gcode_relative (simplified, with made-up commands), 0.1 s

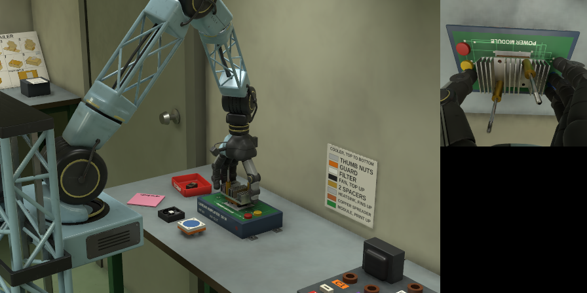R 645 105 101, 0 0 -100, 6 100 0, 125, tips 0 -75 176, 30 73 178, 0 73 179, -30 72 179. Camera -611 -1433 896, 58 75 -32, 79 -61 0

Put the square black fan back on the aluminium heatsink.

G91 G1 X-0.5 Y-0.7 Z6.8 A0.0 B0.0 C0.0 S125.1
